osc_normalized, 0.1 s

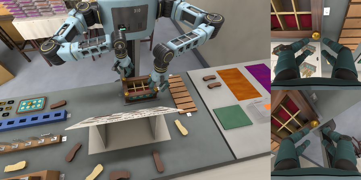R 319 -82 136, -9 4 -100, -59 -81 2, 31, tips 18 -23 131, 19 24 131, -19 24 131, -19 -24 131. L 467 78 122, 10 0 -99, 4 100 0, 31, tips 19 24 131, 19 -23 131, -19 -24 132, -19 23 131. Base. Camera 840 -119 691, -56 11 -82, 20 98 -1

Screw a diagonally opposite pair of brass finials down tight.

[0.000, 0.001, -0.023, 0.006, -0.003, 0.027, 0.45, 0.000, 0.000, 0.000, 0.000, 0.000, 0.000, 0.000, 0.000, 0.000, 0.000, 0.000, 0.000, 0.000, 0.000, 0.000, 0.000, 0.000, 0.000, 0.44, 0.000, 0.000, 0.000, 0.000, 0.000, 0.000, 0.000, 0.000, 0.000, 0.000, 0.000, 0.000, 0.000, 0.000, 0.000]
